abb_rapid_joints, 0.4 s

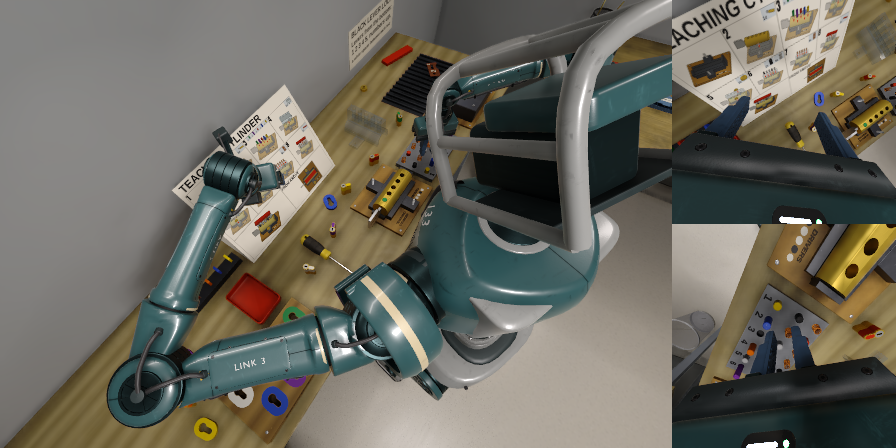R joints 108 63 -119 123 -90 74 -96, 373 -258 92, 0 1 -100, 43 90 1, 21. L joints 113 71 -91 125 -88 75 -149, 438 237 281, 47 -23 -85, -43 -90 0, 90. Torso joints 386. Base. Camera -1 299 823, 41 -23 -88, -59 -81 -7
T_ROB_R: MoveAbsJ [108.0,62.5,-119.2,123.0,-90.2,74.1,-96.0], vmax, fine, tool0;
T_ROB_R: g_MoveTo 21.3;
T_ROB_L: MoveAbsJ [112.6,71.1,-90.7,125.1,-87.7,75.0,-149.0], vmax, fine, tool0;
T_ROB_L: g_MoveTo 90.0;
Set_torso [385.8];
Set_base [0.0,0.0,0.0];

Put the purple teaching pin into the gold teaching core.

T_ROB_R: MoveAbsJ [108.4,73.8,-118.8,113.2,-89.7,77.5,-116.4], vmax, fine, tool0;
T_ROB_L: MoveAbsJ [112.7,71.1,-90.7,125.1,-87.7,75.1,-149.0], vmax, fine, tool0;
